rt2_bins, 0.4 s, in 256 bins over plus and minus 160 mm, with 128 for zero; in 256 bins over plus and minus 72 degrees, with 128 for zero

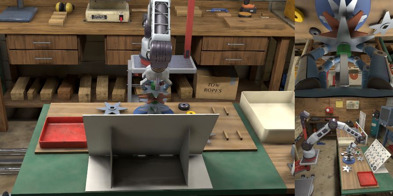R 798 -47 159, -59 0 -81, 0 -100 0, 60, tips 19 -38 147, 18 38 146, -18 14 142, -18 -14 142. Base. Camera 2215 -193 844, -88 7 -47, 6 100 3

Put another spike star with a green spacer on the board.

0 129 128 153 128 128 128 164 128 128 128 128 128 128 128 128 128 128 128 128 128 128 128
